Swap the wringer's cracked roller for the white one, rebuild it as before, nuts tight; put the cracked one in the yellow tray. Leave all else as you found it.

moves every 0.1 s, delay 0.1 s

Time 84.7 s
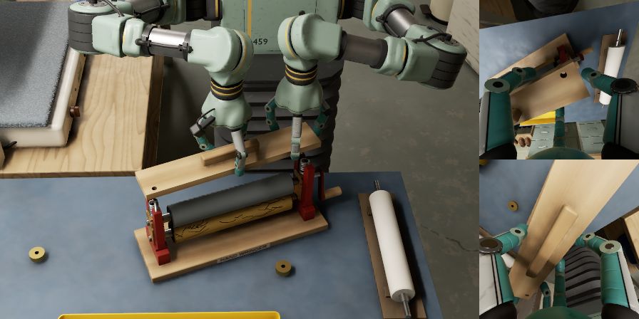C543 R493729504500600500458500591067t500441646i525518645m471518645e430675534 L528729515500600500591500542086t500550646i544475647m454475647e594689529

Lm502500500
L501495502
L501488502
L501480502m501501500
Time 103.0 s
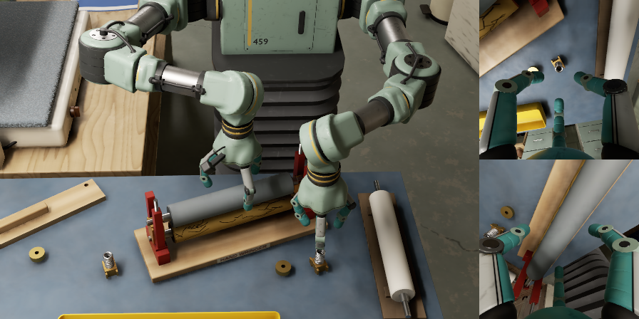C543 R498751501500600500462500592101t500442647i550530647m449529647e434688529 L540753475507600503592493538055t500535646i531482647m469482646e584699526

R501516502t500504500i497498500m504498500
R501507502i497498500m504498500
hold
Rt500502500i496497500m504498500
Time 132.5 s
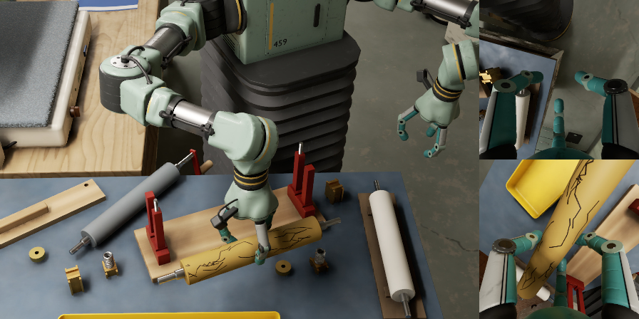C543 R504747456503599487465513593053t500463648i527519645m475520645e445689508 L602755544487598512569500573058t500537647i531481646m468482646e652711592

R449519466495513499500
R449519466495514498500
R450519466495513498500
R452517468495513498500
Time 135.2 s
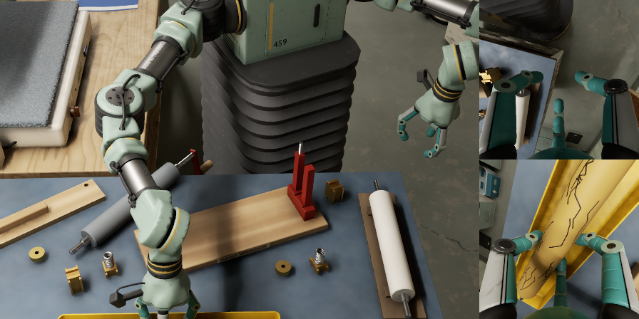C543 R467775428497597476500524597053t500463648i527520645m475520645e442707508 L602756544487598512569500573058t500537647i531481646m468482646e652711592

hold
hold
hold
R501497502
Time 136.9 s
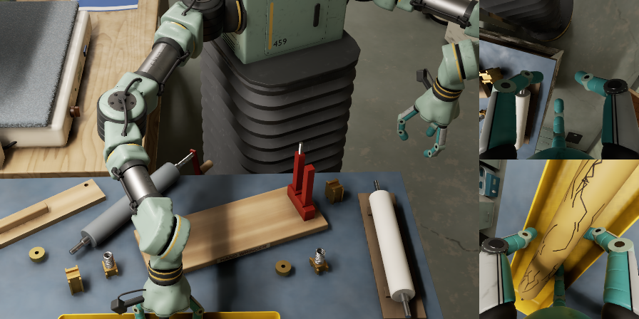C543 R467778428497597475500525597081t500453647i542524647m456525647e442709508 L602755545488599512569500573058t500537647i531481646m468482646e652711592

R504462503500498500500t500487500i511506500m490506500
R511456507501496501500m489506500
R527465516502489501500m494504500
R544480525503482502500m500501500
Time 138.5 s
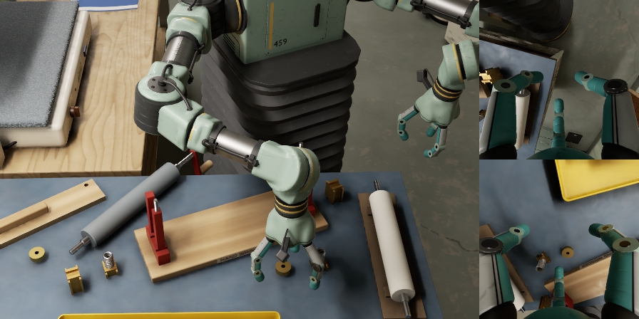C543 R527763460503599488424510564103t500441647i552530647m448530647e464697502 L602755545487599512569500573058t500537647i531481646m468482646e652711592

R561497533504475502500
R561497533503475503500
R561497533503475503500
R561497532503475502500
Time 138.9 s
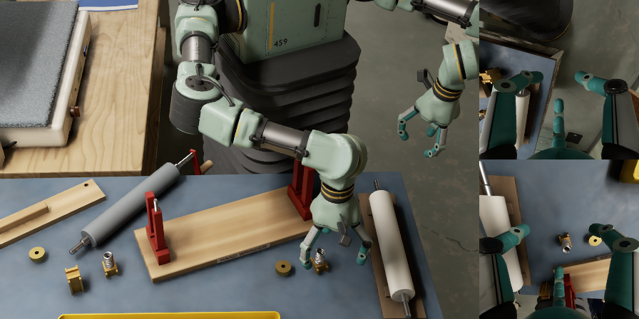C543 R548762471503600494408505538103t500441647i552530647m448530647e481695502 L602755545487599512569500573058t500537647i531481646m468482646e652711592

R558497531504476502500
R553497529503478502500
R543498524502482502500
R532498518501486501500
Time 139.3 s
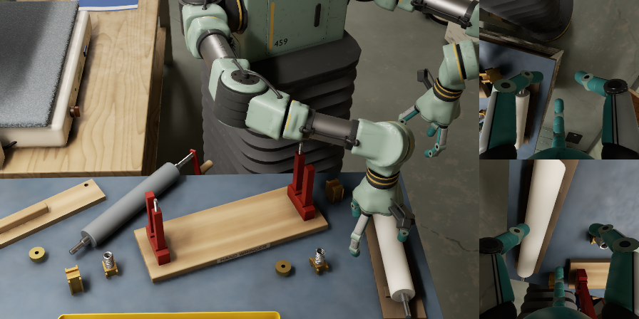C543 R569762481501600499401501510103t500441647i552530647m448530647e501694505 L603755545487598512569500573058t500537647i531481646m468482646e652711592

R517498511501492500500
hold
R500499502
hold
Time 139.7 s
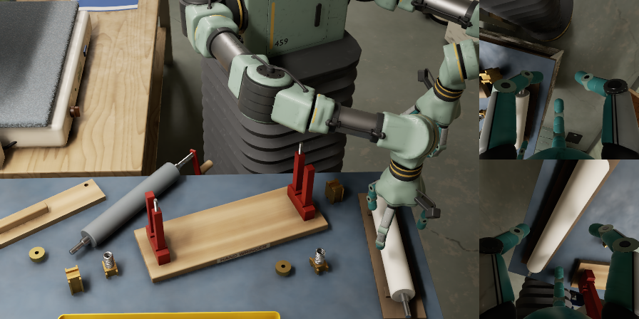C543 R577761486500600500400500498103t500441647i552530647m448530647e510694508 L603755545487598512569500573058t500537647i531481646m468482646e652711592

hold
hold
hold
R497499500
R496500500
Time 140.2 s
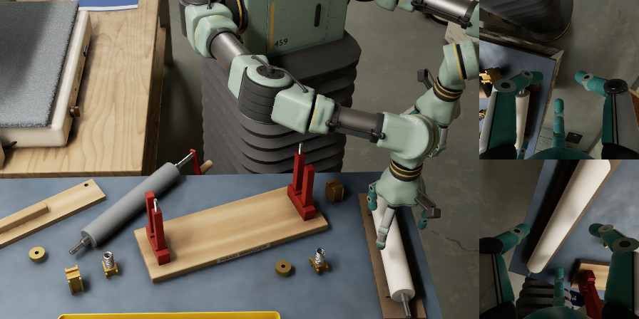C543 R578761486500600500400500498103t500441647i552530647m448530647e510694508 L603755545487598512569500573058t500537647i531481646m468482646e652711592

hold
hold
hold
R500507501
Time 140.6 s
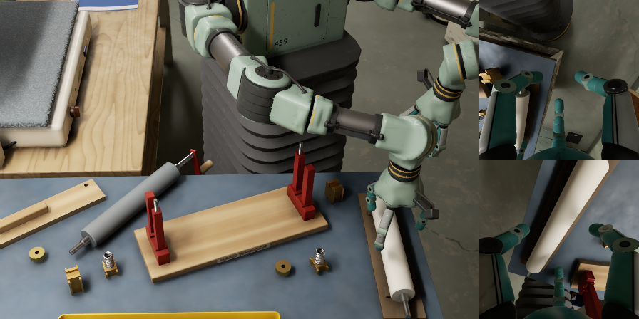C543 R577762486500600500400500498103t500441647i552530647m448530647e510695508 L603755545487598512569500573058t500537647i531481646m468482646e652711592

R501517501500499500500
R502528502
R502532502500498500500t500502500i498499500m502499500
R501531502t500504500i495497500m505497500
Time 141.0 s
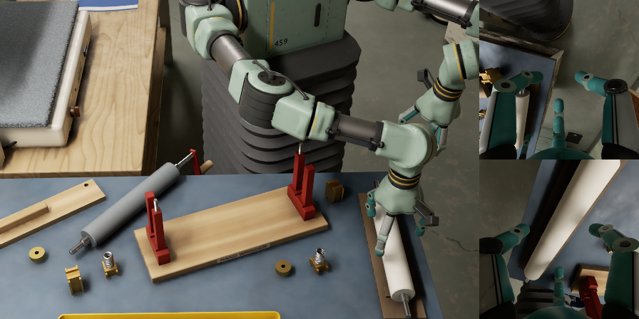C543 R578768486500600500400500497103t500441647i552530647m448530647e511698508 L603755545487598512569500573058t500537647i531481646m468482646e652711592

R500525501t500502500i498499500m502499500
R499515501t500505500i494497500m506497500
Rt500512500i486492499m514492499
Rt500501500i497498500m504498500
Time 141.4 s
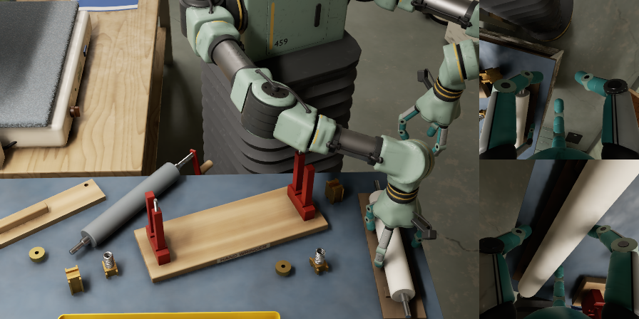C543 R578777486500600500400500496093t500445647i547528647m453527647e512704508 L603755545487598512569500573058t500537647i531481646m468482646e652711592

Rt500499500i499499500m501499500
Rt500503500i496497500m504498500
Rt500503500i496497500m504497500
Rt500505500
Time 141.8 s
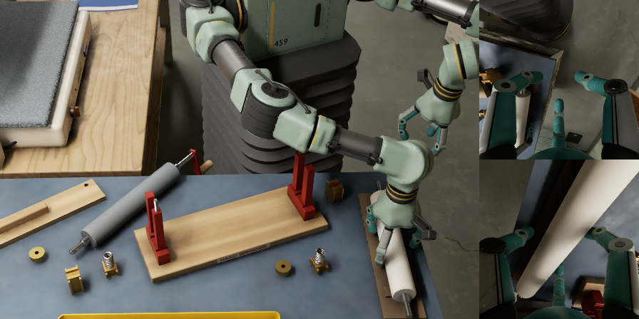C543 R578777486500600500400500496081t500450647i541524647m459524647e512704508 L603755545487598512569500573058t500537647i531481646m468482646e652711592

Rt500505500i496497500m504497500
Ri496497500m504497500
Rt500505500i496497500m504497500
Rt500505500i495497500m505497500
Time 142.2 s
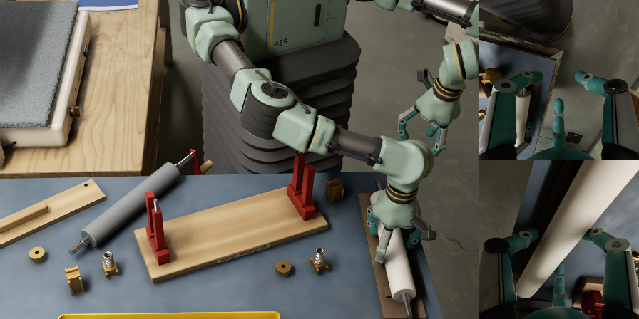C543 R578777486500600500400500496072t500455647i538522647m462522647e512704508 L602755545487598512569500573058t500537647i531481646m468482646e652711592

Rt500505500
Rt500505500i495497500m505497500
Rt500505500i495496500m505496500
Rt500505499i495496499m505496499
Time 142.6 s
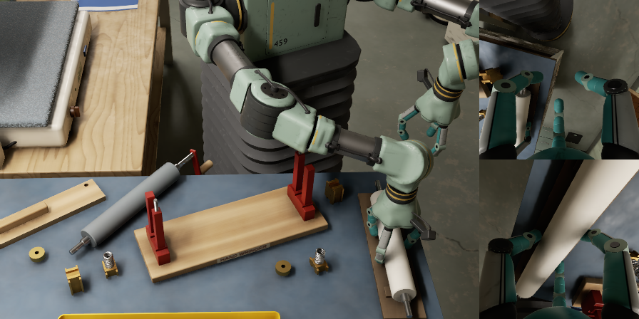C543 R578777486500600500400500496065t500461647i536522647m465521647e512704508 L602755545487598512569500573058t500537647i531481646m468482646e652711592

Rt500501500i495496499m505496499
Ri495496499m505496499
hold
hold
Ri495496499m505495499
hold
Ri500498499
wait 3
Rt500504499i497496499
Rt500510497i489492497m512491496
Rt500517495i481487494m520487492
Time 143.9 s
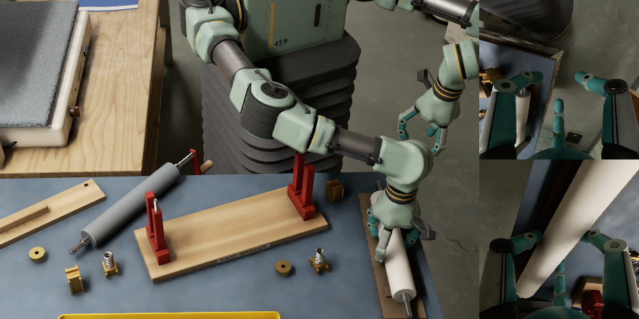C543 R578777486500600500400500496062t500462647i534521647m468521647e512704508 L602755545487598512569500573058t500537647i531481646m468482646e652711592

Rt500518495i479486493m522485491
Rt500519495i481486493m519485492
hold
hold
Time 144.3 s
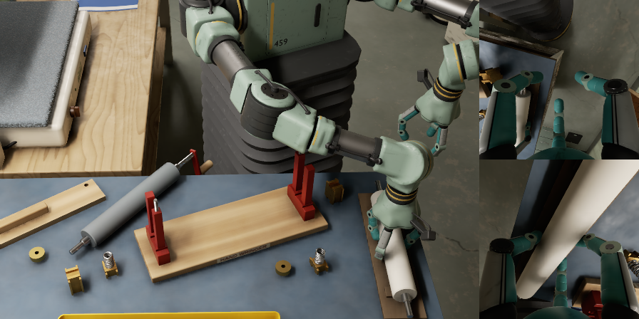C543 R578777486500600500400500496050t500463646i524520645m477520645e512704508 L603755545487598512569500573058t500537647i531481646m468482646e652711592

hold
R500489501
R499479501
R497465502
R493454504
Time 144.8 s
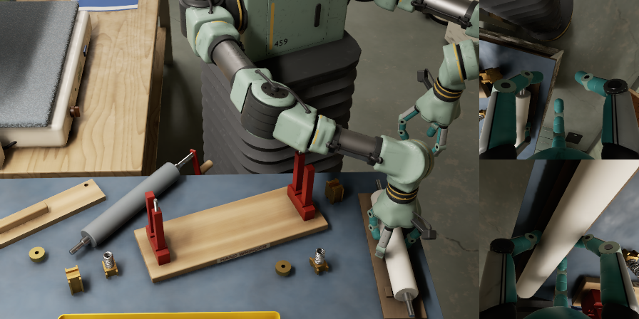C543 R578776486500600500400500496048t500462647i522519645m478519645e512703508 L603756545487598512569500573058t500537647i531481646m468482646e652711592

R485444507
R478440509
R472438511
R470439512
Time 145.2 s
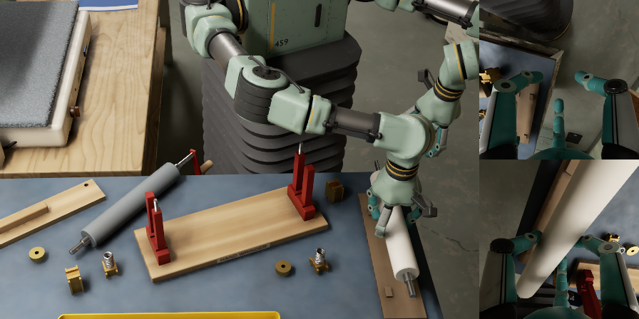C543 R575759487500600500400500496047t500462647i522519645m478519645e507692507 L603755545487598512569500573058t500537647i531481646m468482646e652711592

R471440512
R472441511
R474444511
R476448510t500520494i491488495
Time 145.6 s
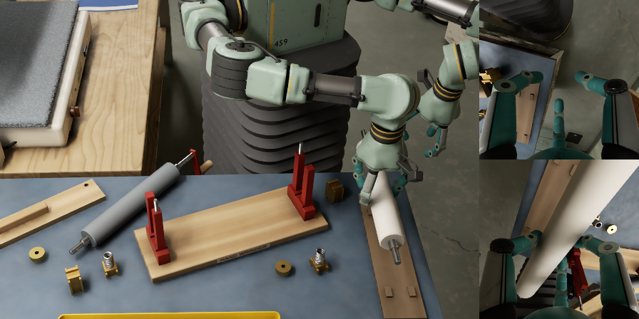C543 R565740491500600500400500496047t500462647i521519645m479519645e496679507 L602755545487598512569500573058t500537647i531481646m468482646e652711592

R480458508
R485468507
R491480504
hold
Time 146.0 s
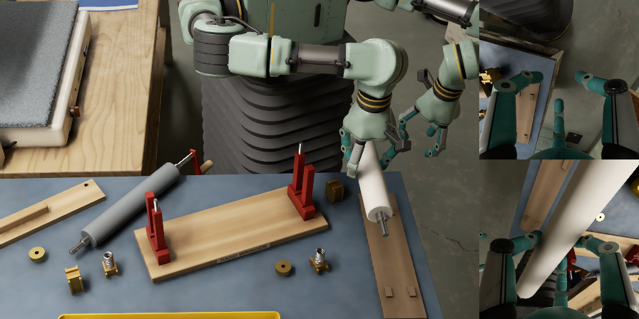C543 R558725493500600500400500496047t500462647i522519645m479519645e489669509 L602755545487598512569500573058t500537647i531481646m468482646e652711592

hold
hold
hold
hold
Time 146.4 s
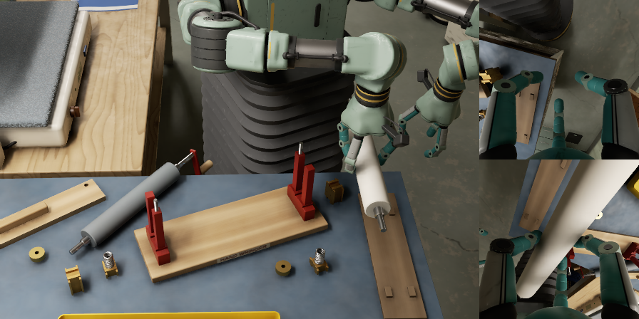C543 R557724493500600500400500496047t500462647i522519645m479519645e488668509 L603756545487598512569500573058t500537647i531481646m468482646e652711592

hold
R498496503
hold
Ri491487495m511485494
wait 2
B500500496
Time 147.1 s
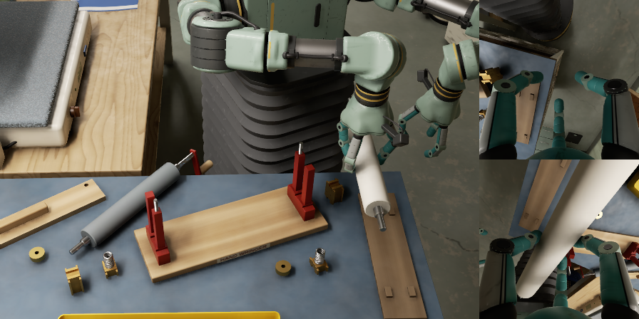C543 R557724494500600500400500496047t500462647i522518645m479519645e488668509 L602755545487598512569500573058t500537647i531481646m468482646e652711592

B500500485
B500500469
B500500452
B499500439
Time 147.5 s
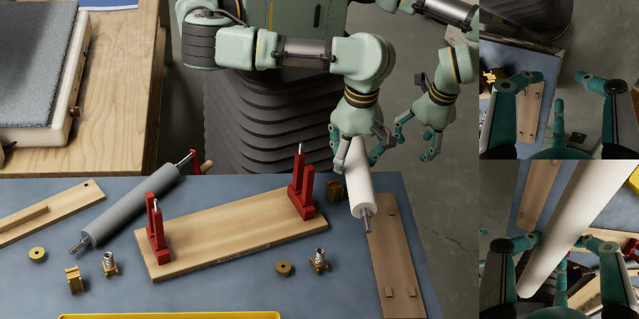C543 R550724492499600500400499502047t500462647i522518645m479519645e484668511 L598756540488598512573500569058t500537647i531481646m468482646e651711587

B499500431
B500500427
R499496503499500499500 B500500427
B500500432
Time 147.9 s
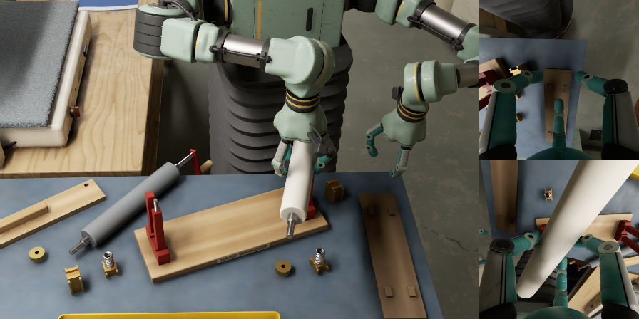C543 R523724489500600500402500521047t500462647i522518645m479519645e463668520 L580755527491598515585500553058t500537647i531481646m468482646e641711564

B499499441
R501496502 B500499454
B500500471
B500500488
